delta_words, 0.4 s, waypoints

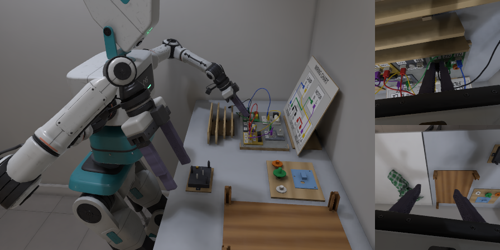R -43 422 567, 41 90 -13, 31 0 95, 89. L 252 648 1307, 58 81 -9, 15 1 99, 12. Base. Camera 699, -2 47 88, 100 5 0

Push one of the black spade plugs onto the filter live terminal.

R right 1 tipaway 0 L down 17 away 1 tipleft 1 close 12 B500500500
